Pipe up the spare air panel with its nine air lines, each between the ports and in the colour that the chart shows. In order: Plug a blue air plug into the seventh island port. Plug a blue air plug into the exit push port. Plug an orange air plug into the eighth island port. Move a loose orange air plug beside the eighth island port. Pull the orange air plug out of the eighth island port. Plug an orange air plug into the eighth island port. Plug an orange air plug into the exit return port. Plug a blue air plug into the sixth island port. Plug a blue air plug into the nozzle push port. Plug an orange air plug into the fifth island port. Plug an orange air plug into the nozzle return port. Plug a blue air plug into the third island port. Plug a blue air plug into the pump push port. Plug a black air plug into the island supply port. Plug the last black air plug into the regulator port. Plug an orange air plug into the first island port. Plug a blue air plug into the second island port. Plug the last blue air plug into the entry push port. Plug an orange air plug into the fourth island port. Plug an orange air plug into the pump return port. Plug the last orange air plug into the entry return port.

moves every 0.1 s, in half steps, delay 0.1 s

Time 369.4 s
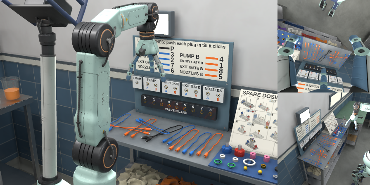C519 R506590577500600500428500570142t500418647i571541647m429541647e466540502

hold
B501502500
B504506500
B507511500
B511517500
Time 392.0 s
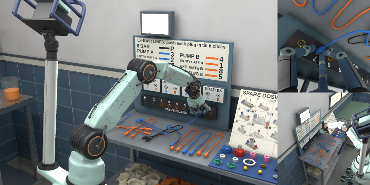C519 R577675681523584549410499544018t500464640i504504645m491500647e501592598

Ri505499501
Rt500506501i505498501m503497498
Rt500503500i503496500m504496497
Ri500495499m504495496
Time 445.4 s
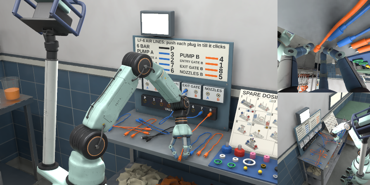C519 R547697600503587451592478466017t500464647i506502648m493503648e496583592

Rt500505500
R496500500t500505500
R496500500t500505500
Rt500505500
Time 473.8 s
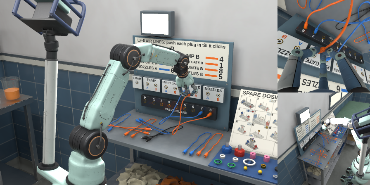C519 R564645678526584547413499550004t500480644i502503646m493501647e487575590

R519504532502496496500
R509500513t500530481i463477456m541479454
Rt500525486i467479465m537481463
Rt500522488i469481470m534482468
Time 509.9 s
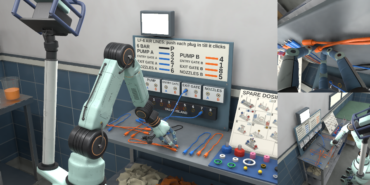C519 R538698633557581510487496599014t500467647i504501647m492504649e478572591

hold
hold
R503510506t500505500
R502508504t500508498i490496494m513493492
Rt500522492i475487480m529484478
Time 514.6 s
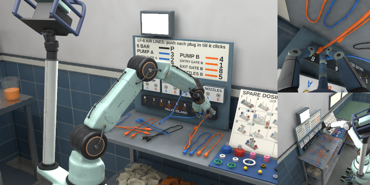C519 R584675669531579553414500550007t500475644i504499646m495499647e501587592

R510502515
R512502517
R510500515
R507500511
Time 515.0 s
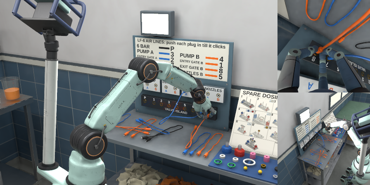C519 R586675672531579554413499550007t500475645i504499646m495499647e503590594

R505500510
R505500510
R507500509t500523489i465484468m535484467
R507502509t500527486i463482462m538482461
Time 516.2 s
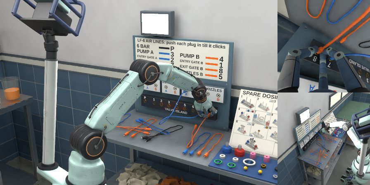C519 R587675674531580552415499552006t500476644i505499646m496499646e504592595

R510502515
hold
R510504515
Rt500528484
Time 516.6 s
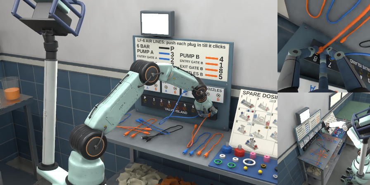C519 R588675675531580552415499553005t500476644i505499646m496499646e504593596

R505504508
R500500500m539480457
R498500498
R498500496
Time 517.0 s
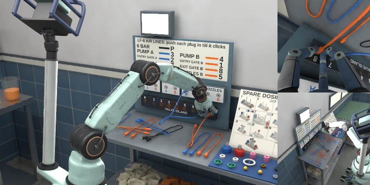C519 R588675675531580552415499552006t500476644i505499646m496499646e504593596

R498500496t500526486i461481460m538481460
Rt500520490i466484469m533484469
Rt500524488i463482464m536483464
Rt500527486i461481459m539481459
Rt500510495i471487475m528487476
Rt500492500i501504499m498505500
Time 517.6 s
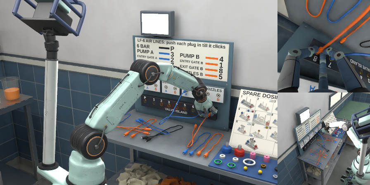C519 R588675675531579552415499552006t500476644i505499646m495499647e504592595

Rt500489500
Rt500489499
Rt500495500
Rt500501502
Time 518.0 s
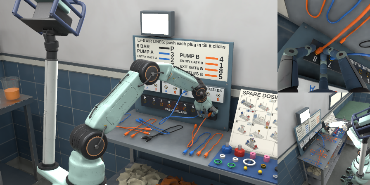C519 R588675674531579552415499552018t500465643i507503646m492504647e504592595

Rt500504503
hold
hold
hold
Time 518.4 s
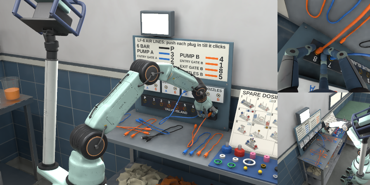C519 R588675675531580552415499552016t500468646i507503646m492504647e504592595

hold
R495488494
R488476485
R476468464
R464468443
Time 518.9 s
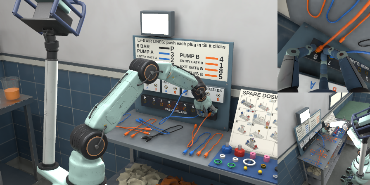C519 R586672672531579552415499552016t500468646i507503646m492504647e501587592

R457474430
R448486429496500502500
R436502440491502507500
R427512455485504510500
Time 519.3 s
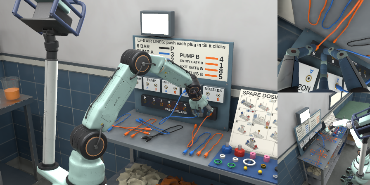C519 R575667658531580551415499552016t500468646i507503646m492504647e492575584

R420522468483504512500
R426532483483502512500
R451550511489496509500
R480566536497490506500
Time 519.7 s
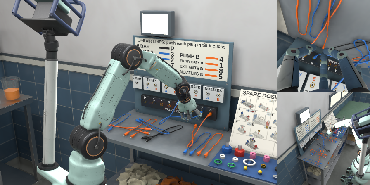C519 R561672652526587542416499555016t500468646i507503646m492504647e486572583

R507574550500486504500
R521570552502486502500
R529564549506488501500
R533556545508490499500
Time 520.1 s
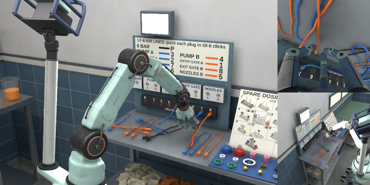C519 R560687661520588543412497547016t500468646i507503646m492504647e494581591

R525542530
R514526517502498500500
R505512506
R500504502
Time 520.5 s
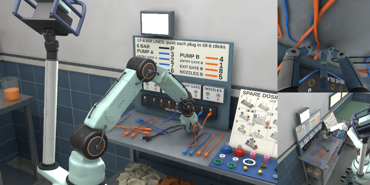C519 R565696668517587547410495542016t500468646i507503646m493505647e501590596

hold
hold
hold
Rt500505500i497499500m505496499
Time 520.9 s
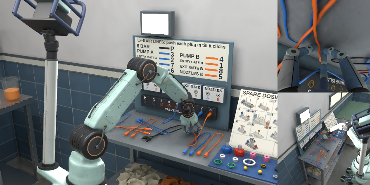C519 R565696669517586547410495542016t500468646i507503646m493505647e501590597

R502502500
Rt500505500i496498500m505497499
Rt500505500i495498500m506497499
Rt500505500i494498499
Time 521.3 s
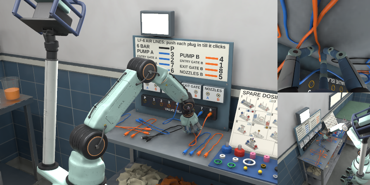C519 R565697668517586547410495542011t500474646i507502647m494503648e501590597

Rt500505500i494498499m506497498
R502500500t500505500
Rt500505500i494499498
R502502498t500505500
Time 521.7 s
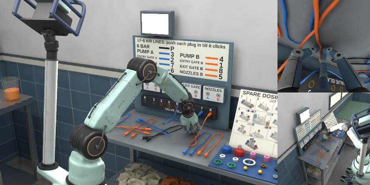C519 R566697668517586547410495542006t500479646i506501649m494502649e501590597

Rt500505500
R502500500t500505500
R502500500t500506500
Rt500506500
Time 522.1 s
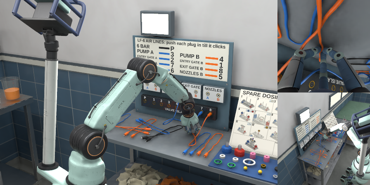C519 R566697668517586547410495542003t500484647i505502649m493503650e501590596

Rt500503499
R497498494t500507496i488493493m514492492
R492496485t500512494i482489488m520489487
R487496475t500515492i478488485m523487484
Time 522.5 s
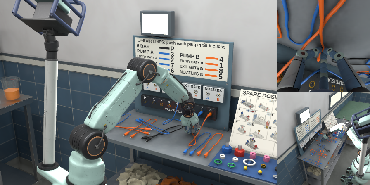C519 R566697668517586547410495542002t500485647i505503649m494503649e501590596

R483498468
R480498464
R480498462i478489485
R485496471
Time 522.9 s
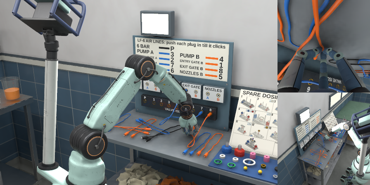C519 R562696660518586547410495542001t500486647i505501649m495502649e498585592

R492498481
R495500490
hold
hold
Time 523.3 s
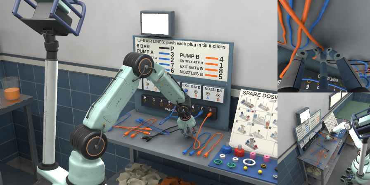C519 R560696657517586547410495543001t500486647i505501649m495502649e497583591

hold
hold
hold
hold
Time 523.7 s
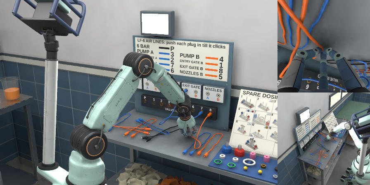C519 R560696657517586547410495542001t500486647i505501649m495502649e497583591

hold
hold
hold
hold
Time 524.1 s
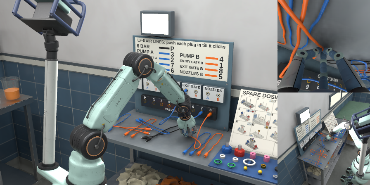C519 R560696657517586547410495542001t500486647i505501649m495502649e497583591

hold
hold
hold
hold
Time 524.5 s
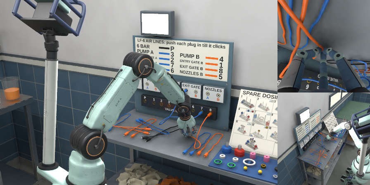C519 R560696657517586547410495542001t500486647i505501649m495502649e497583591

hold
Rt500499498i496499497m504499497
Rt500496499i503503501m497503501
Rt500496499
Rt500495499i503503500m497503500
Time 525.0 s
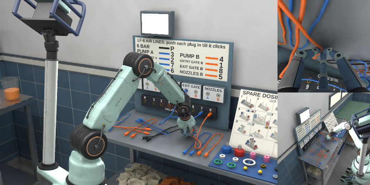C519 R560696657517586547410495542005t500483646i507502649m493503649e497583591

Rt500494500i502502500m497502500
Rt500493500m498501500
Rt500492501i500500499m500500499
Rt500492501
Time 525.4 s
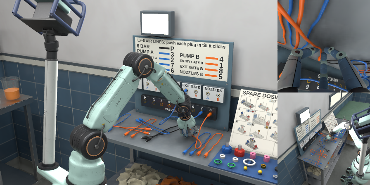C519 R560696657517586547410495542014t500476646i509505649m490506649e497583591

Rt500494500i499500498m502499498
Rt500496500i498499498m502499498
Ri498499498
hold
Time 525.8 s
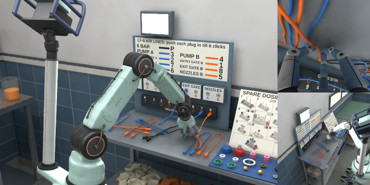C519 R560696657517586547410495542016t500468647i507504647m492504647e497583591

R500500502
R501498514502496500500
R503494530502492500500
R505494552502484500500
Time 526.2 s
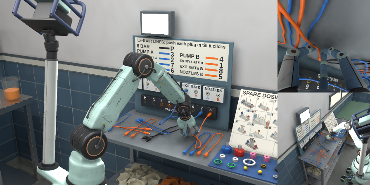C519 R560695659517586548409495541016t500468647i507503646m492504647e498584592

R509494569504478498500
R510496575504478498500
R508496574506480499500
R506496554506486499500
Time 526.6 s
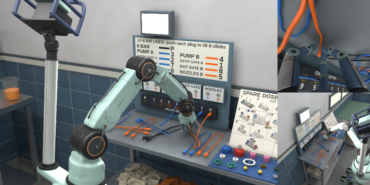C519 R562694674510585552404495526016t500468647i507503646m492504647e502592598

R503498532504492500500
R501498514
hold
R500500500
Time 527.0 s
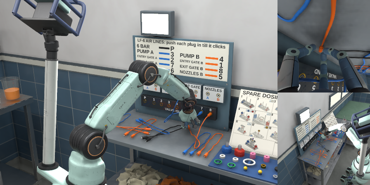C519 R562693680507584554402495521016t500468647i507503646m492504647e502594599

hold
hold
hold
hold
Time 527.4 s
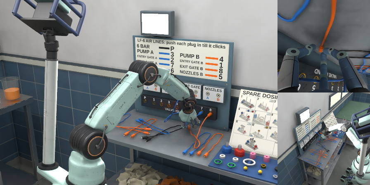C519 R562693680507584554402495521016t500468647i507503646m492504647e502594599

R497500510500498500500
R496502521500494500500
R497504526500494500500
R498506524500494500500
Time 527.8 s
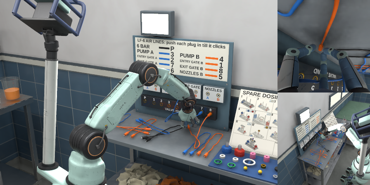C519 R562694683505584555402495518016t500468647i507503646m492504647e503596601

R497504514
R499504506
R502510502
R502518500
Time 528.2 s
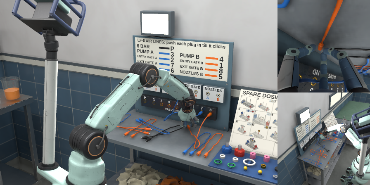C519 R561695685505583555402495517016t500468647i507503646m492504647e503597602

R502524500
R502522500
R500514500i499500499
Ri498499499
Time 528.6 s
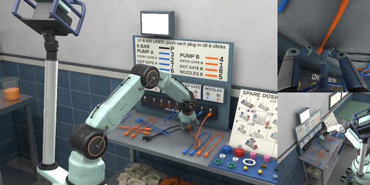C519 R562698685505583555401496517015t500469646i506504646m492504647e504599603

Rt500498501i498499499
Rt500497502
Ri499500500
Rt500496503
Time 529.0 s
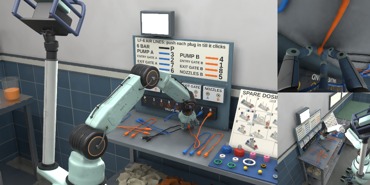C519 R562698685506583555401496517014t500470646i506503645m492504647e504599603

R498514500t500504500i498499501m505497499
Rt500505500
Rt500505500i497498501m506497500
Rt500505500i496498500m507497499
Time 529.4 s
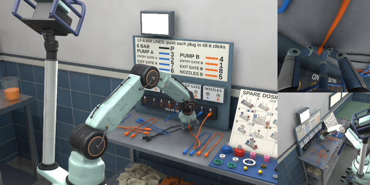C519 R562697685506583555401496517012t500472647i505503647m492503648e504599603

R496516502t500505500i495498500m508497498
R496516502t500505500
Rt500507498i491495495m515493492
Rt500521491i475486479m532484476
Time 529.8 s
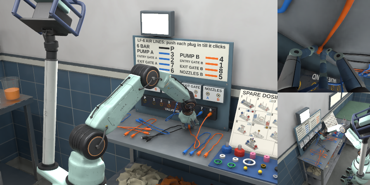C519 R562697685506583555401496517009t500474647i503501648m492502650e504599603

Rt500533481i463479460m544478456
Rt500535479i461479455m546477450
hold
hold
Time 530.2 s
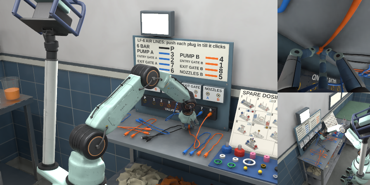C519 R562698685506583555401496517005t500477645i502500646m493500649e504599603

Rt500532481m545478450
hold
R498502500498500502500
R500480500500500500500
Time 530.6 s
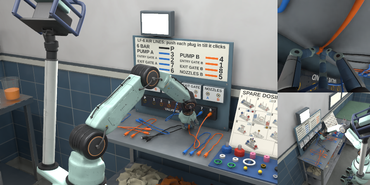C519 R562698685505583555401496516004t500478645i502501646m493500649e504599603

R498466482498506498500
R492464443490518499500t500527485i466480464m541480459
R487472411484528502500t500522489i470483472m537482467
R486474399484534502500t500524487i469482469m539481464
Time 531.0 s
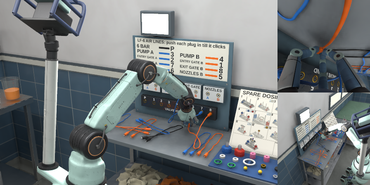C519 R561691674512586549404497528004t500478645i502501647m493500649e499589597

R484462403488532501500t500527485i466480464m542480459
R483436415492524501500t500530482i463479458m544478453
R485412433496518500500t500532481i462478456m545478450
R489398453496516500500
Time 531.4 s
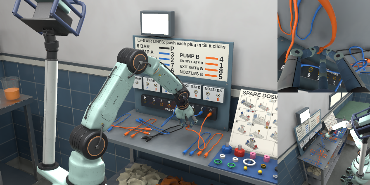C519 R558681657520589541411499545004t500478645i502501646m493500649e491578589

R490392479498512498500
R488388505502510496500t500531481
R483392526508508495500
R480396542513508493500t500527485i466480464m541480459
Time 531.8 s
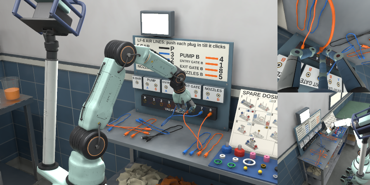C519 R555655655526587541415500553004t500479645i502501646m493500649e478566579

R498422561511506493500t500522489i470483472m537482467
R528466580
R549500589t500524488i468482469m539481464
R555512589
